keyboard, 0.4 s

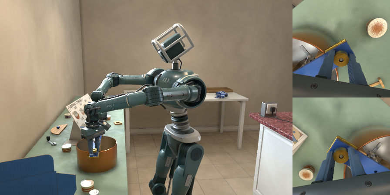R -284 506 1356, 0 100 0, 78 0 -62, 28. L -254 508 1083, 0 100 0, -62 0 -78, 27. Base. Camera 654, 0 22 98, 100 -1 0

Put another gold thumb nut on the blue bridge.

R> e28 x28 L> r1 e28 x26
